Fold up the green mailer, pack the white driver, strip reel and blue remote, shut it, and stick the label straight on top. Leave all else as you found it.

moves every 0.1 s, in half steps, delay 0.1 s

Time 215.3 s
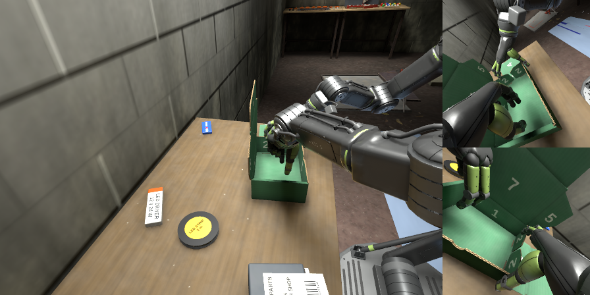C534 R554622436495600501402495519096t525494625i521625611m504632608r488626608l470622587e643600466 L541612394500600500492500400035t515478624i523428625m506429625r490460566l479461560e560545300

R505460502500496500500 L508552544501488502500
R504456511500478504500 L507568521
R499458523501458506500 L505572504e503540521
R498466533499450507500 L502562499e502530517
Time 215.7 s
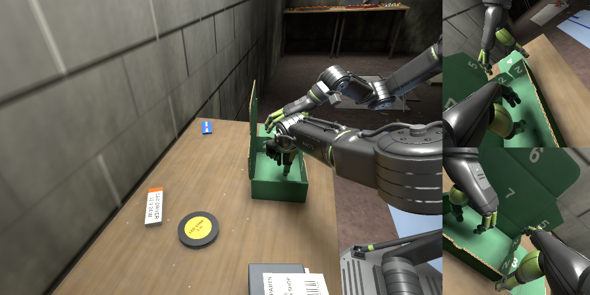C534 R554614438494600501401494508096t525494625i521625611m504631609r488626608l470622587e642598469 L542625403500600500499500400035t515478624i523428625m506428625r490460566l479461560e558550310

R499472535499450507500 L502548499e504528511
R500480537499450510500 L502538499
R500490537498450508500 L502530499
R497498540498450508500 L504532495
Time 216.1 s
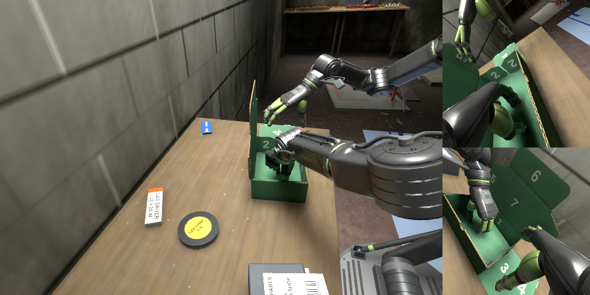C534 R554609446488599497406488469096t525494625i521625611m504631609r488626608l470622587e646590481 L542633404500600501500501400037t516480624i523429625m506429625r490460566l479461560e559555312

R493502542496450509500 L503532494t500492499i500502500m500503499r500500499l500500499
R493504542495450507500 L502532492499500498500t500485497i500505499m500506498r500500497l500500497
R494504540497450506500 Lt501477495i499508498m500509497
R495504537499454507500 Lr500500497
